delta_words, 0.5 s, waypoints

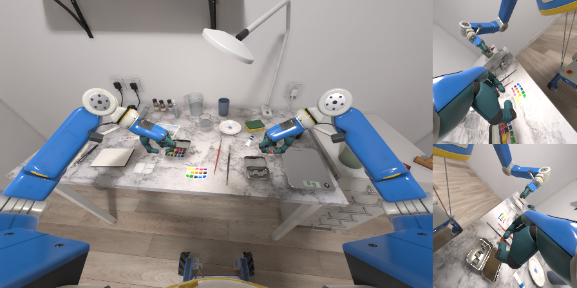R 187 379 334, -9 100 0, -100 -9 0, 4, tips 18 33 107, 18 59 109, 7 45 63. L -186 381 337, 9 100 0, -100 9 0, 13, tips 17 -27 107, 17 -67 108, 6 -44 74. Base. Head 0 45. Camera 518, 0 71 71, 100 0 0

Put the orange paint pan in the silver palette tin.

R right 0 close 4t500506497i501493497m500500500 L right 0 open 1t500500500i500500500m500500500 B507631476 E500500
